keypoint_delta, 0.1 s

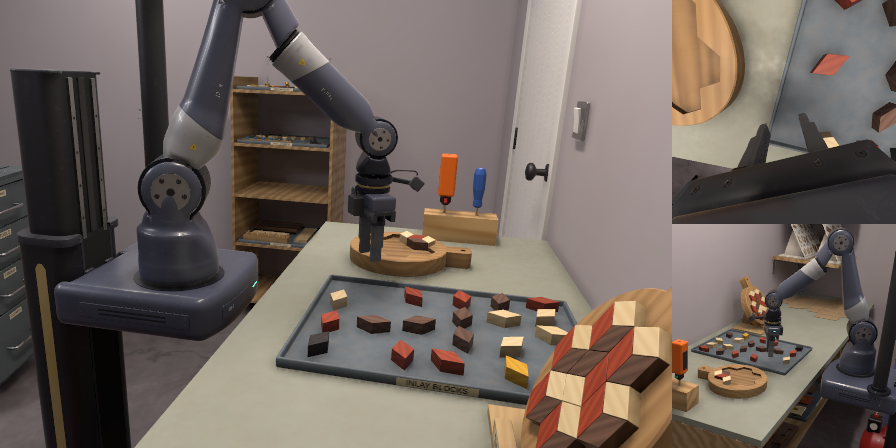R 78 323 978, 0 100 1, 35 1 -94, 44. Base. Camera 404, 1 27 96, 100 -4 0

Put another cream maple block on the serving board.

R473503459492500495505499501 B500500500
